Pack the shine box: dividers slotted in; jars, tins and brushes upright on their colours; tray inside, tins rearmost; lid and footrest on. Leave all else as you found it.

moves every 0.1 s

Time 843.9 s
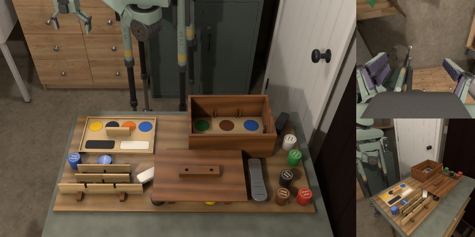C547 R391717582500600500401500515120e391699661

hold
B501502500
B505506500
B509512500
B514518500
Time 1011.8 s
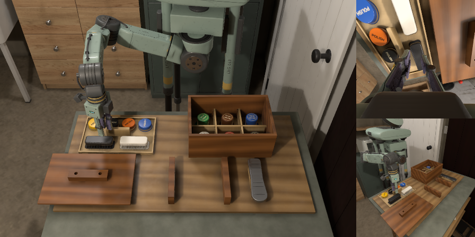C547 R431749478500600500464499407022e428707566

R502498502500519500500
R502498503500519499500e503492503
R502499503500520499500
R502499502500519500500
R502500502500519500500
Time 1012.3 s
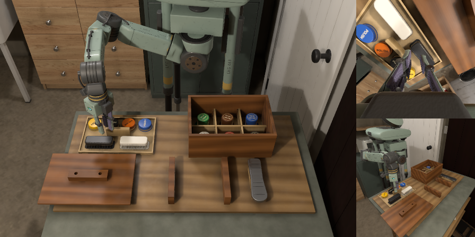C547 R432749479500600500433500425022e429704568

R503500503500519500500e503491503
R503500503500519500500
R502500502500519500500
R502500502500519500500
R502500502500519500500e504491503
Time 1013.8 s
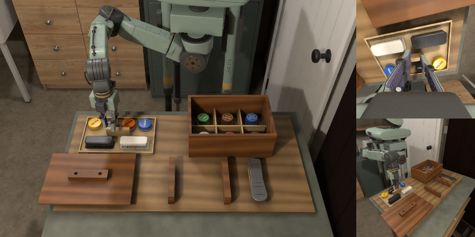C547 R436749483500600500403500524022e430700572

R503500503500519500500
R503500502500519500500
R502500502500519500500e498506501
R502500503500519500500
R502500502500519499500
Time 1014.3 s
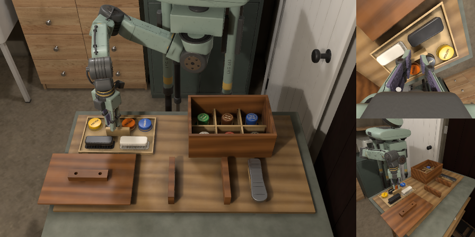C547 R437749484500600500418500557022e431701574

R503499502500519500500
R502500503500519500500
R502501503500519500500e498506501
R502500503500519500500
R503500502500519500500
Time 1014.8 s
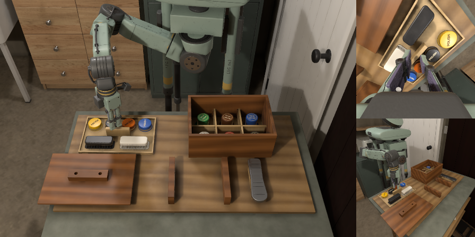C547 R438749486500600500443500582022e431700575

R503500502500519500500
R503501502500519499500
R502501503500519499500e498505501
R502500503500519500500e495511500
R502501502500519500500
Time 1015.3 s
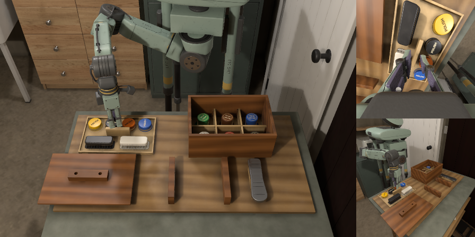C547 R440749487500600499476501597022e431701576

R502502502500519500500
R502503503500518500500
R502505502500514500500
R502508501500510500500
R501508500500505500500
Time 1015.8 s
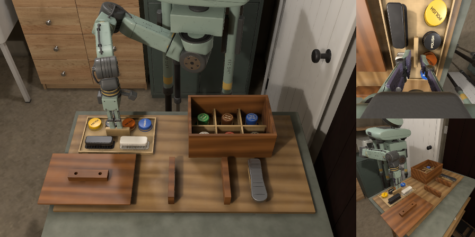C547 R441752488500600500502500600022e431700577

R500507500
hold
hold
hold
R500504501
R499509501
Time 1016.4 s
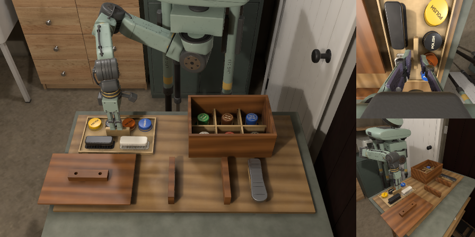C547 R441754488500600500502500600022e431701578

R499515500e499504500
R500518500e498506500
R500515500e498505500
R500509500
R500504500
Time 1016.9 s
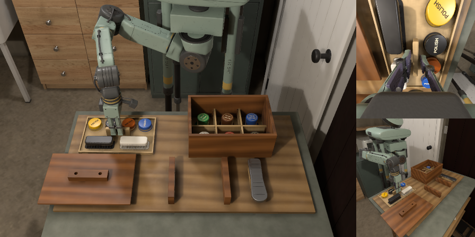C547 R441761488500600500502500600022e430703578

hold
R500500500
R500500500500500500478
hold
hold
hold
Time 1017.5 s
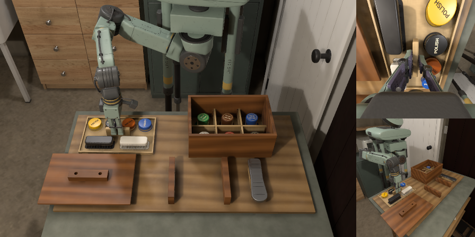C547 R441761488500600500502500600012e430704578

hold
hold
hold
hold
hold
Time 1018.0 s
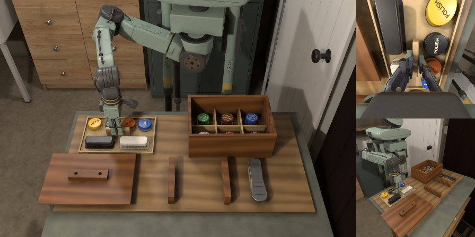C547 R441761488500600500502500600012e430704578

hold
R500492500
R501483500500499500500
R504468500500497500500
R507457501500494500500e507482497
R512457500500490500500e507483495
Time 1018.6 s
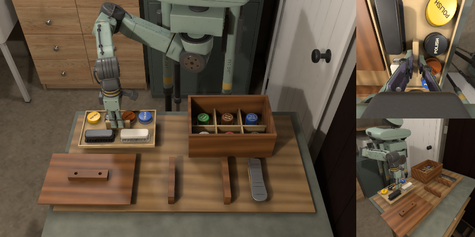C547 R442750488500600500497500600012e432699578

R516463500500486500500e502494492
R519468500500483500500e499499490
R519473500501482500500e500496490
R521478500501482500500
R521482500500482500500
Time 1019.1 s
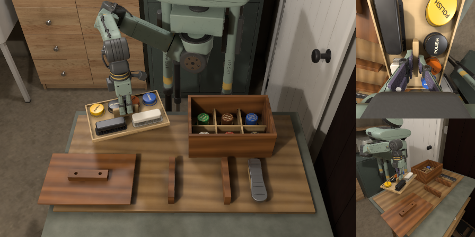C547 R452733488500600500467500594012e432696573

R522484500500481500500
R521486500500481500500
R521488500500481500500
R521489500500481500500e500498489
R521490500500482500500e501497488
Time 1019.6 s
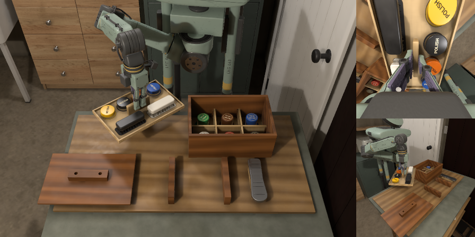C547 R463727488500600500436500577012e432696567

R522491500500482500500e500499487
R522492500500482500500e500500486
R521493500500481500500e500501486
R521494500501481499500e500501485
R521494500501481499500
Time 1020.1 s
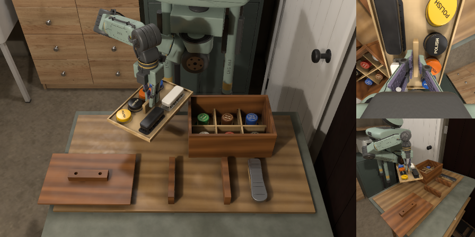C547 R475723488500600500413500550012e432696560

R522494500500481500500
R521495501500482500500
R521496501500482500500
R521496500500482500500
R521496500500482500500
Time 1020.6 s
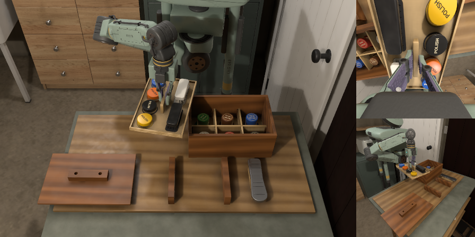C547 R487721488500600500401500516012e432697550

R521496500500481500500e504499482
R521497500500481500500e504499482
R521497500500482500500e505500481
R521498500500482500500e505501480
R521498500500482500500e506501480
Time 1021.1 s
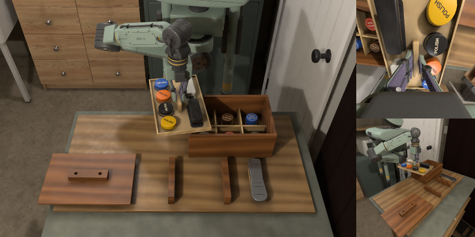C547 R498720488500600500402500481012e435698539

R521498500500481500500e507497483
R522498500500481500500e508494485
R521498500500482500500e508496484
R521498500500481500500e508500480
R521499500500481500500e508502479
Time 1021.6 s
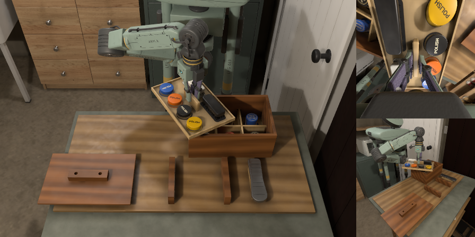C547 R510720488500600500415500448012e439697529

R521499500500482500500e509502479
R521499501500482500500e511502478
R521499500500481500500e511502479
R522500500500481500500e512502479
R521500500500482500500e513502479
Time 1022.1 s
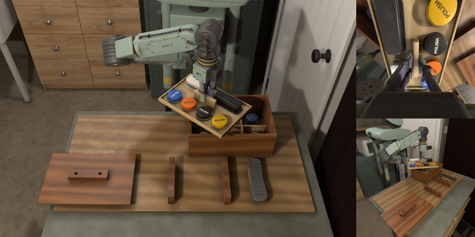C547 R521720488500600500438500422012e445698517

R521500500500481500500e513498483
R521500500500481499500e512490492
R521501501500482499500e512491492
R521501501499482500500e514497485
R521503500499482500500e516502480
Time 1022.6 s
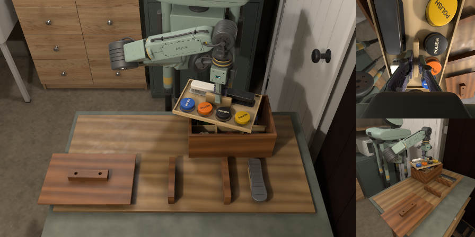C547 R533721488500600500469500405012e452695510

R521504500500482500500e516504480
R520505500500483500500e515505482
R517507500500485500500e513506485
R512512500500489500500e507508489
R506515500500494500500
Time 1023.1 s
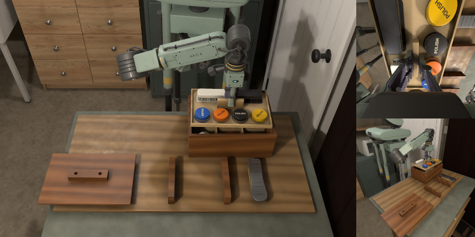C547 R542726488500600500498500400012e459699500

R502511500
R500505501
hold
hold
R500498500
hold
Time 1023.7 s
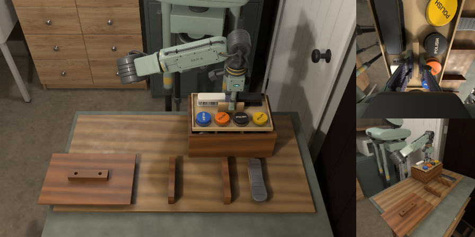C547 R543729488500600500500500400012e459701500

hold
R501499500
R501501500
R501504500
R500508500
R500510500
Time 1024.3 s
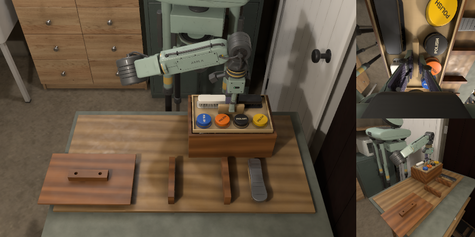C547 R543732488500600500500500400012e459702499

R500511500
R500512501
R500512501
R500511500
R500511500e495504501
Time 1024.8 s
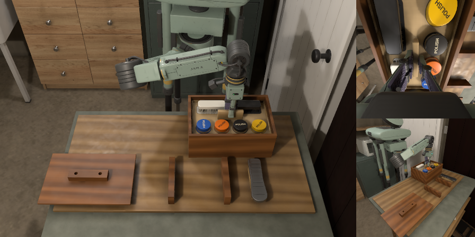C547 R543739488500600500500500400012e458705498

R500512500e496500503
R500511500e495495506
R500511500e496494506
R500511500e496494506
R500508500e497498503
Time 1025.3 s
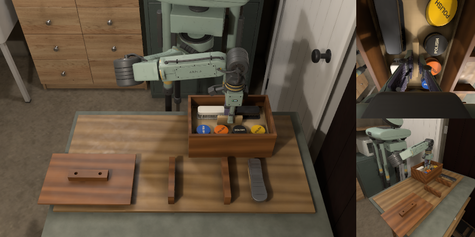C547 R543746488500600500500500400012e456704501

R500503500e498500501
Re499501500
R500501500
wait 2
R500503500500500500512
hold
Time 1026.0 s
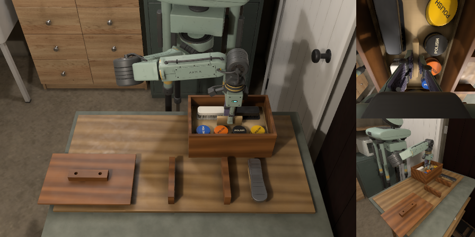C547 R543747488500600500500500400015e456704501

hold
hold
hold
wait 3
R500492500
R499482500
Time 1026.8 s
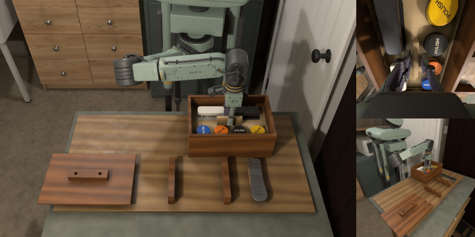C547 R543746488500600500500500400024e456704501

R495473498
R487469494500500500528e495490510
R472475488e485498516
R459485482e476501525
R452493479e472501532
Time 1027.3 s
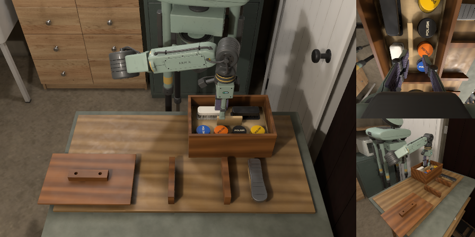C547 R532733483500600500500500400037e450701508

R450498479e474498536
R449500478e477499534
R450501478e481503528
R449501478e485498529
R449502478e488499525
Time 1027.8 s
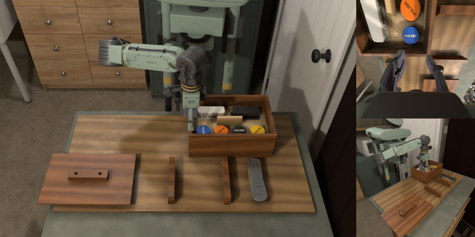C547 R505733471501600500500500400052e438702525

R450501478e490502519
R451502477e494496518
R450503478e495497515
R450503478e495503509
R451503478e496507503
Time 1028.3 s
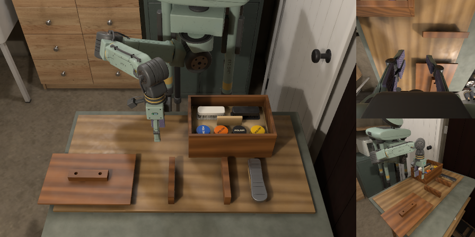C547 R478734460501600500500500400052e435702534

R450504477e497508500
R450505477e499506497
R450506477500501501500e501503495
R451507478e504495496
R452508478e505494494
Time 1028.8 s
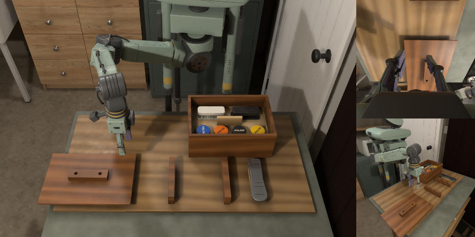C547 R450737448501600501499501400052e435704532

R451509477e505501488
R452512477e505507483
R456517479
R463521482
R475525487
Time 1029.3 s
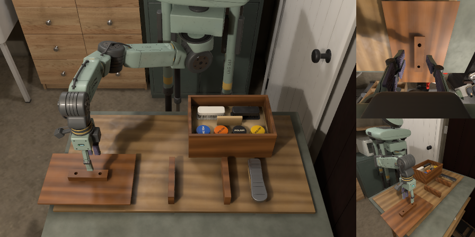C547 R426744438501600501499501400052e437708523

R488524493
R496518496499500501500
R499509498
hold
R501501500
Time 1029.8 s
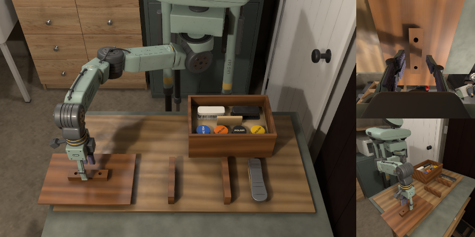C547 R422752436500600500499500400052e436712523

hold
hold
hold
R501504499
R501508499e499501502
R501514500e497504503
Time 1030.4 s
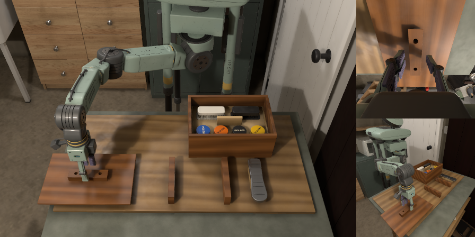C547 R423754436500600500499500400052e436713523

R500516500500500500460e497507503
R500515500500500500460e497508503
R500510500500500500460e498505502
hold
hold
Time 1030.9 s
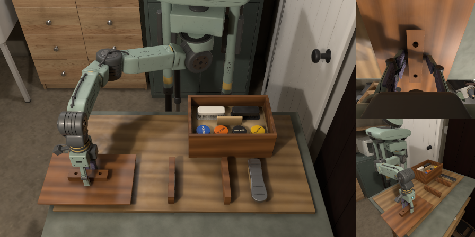C547 R423760436500600500499500400051e435715524

R500500500
R500500500500500500460
R500500500500500500463
hold
hold
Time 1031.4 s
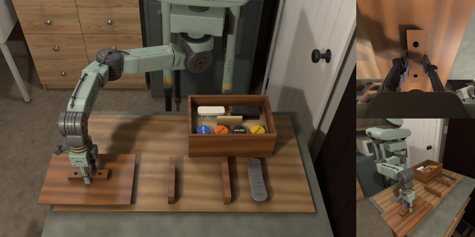C547 R423760436500600500499500400032e435715524

R500492500
R501483501
R507470503
R514461506e505479503
R524459510e504476508
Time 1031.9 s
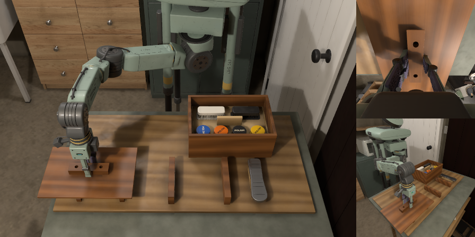C547 R426749437500600500499500400032e436710524

R532462514
R539469517
R544475519
R548480521e499488515
R551482522e501485513
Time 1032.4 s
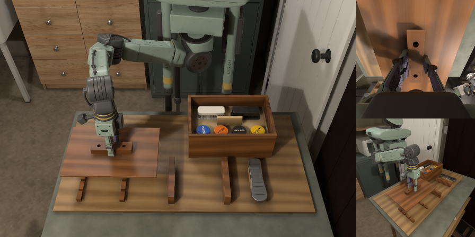C547 R447734446499600500499500400032e436702531

R551485523e501488511
R551488522e502490508
R551490522e503490505
R552491522e504490503
R552492523e505489501
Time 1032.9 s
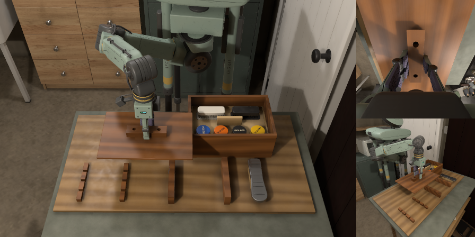C547 R475728458499600500499500400032e437695536

R551494522e507489498
R553495522500499499500e509487496
R554496522
R553496523e508499482
R553497523
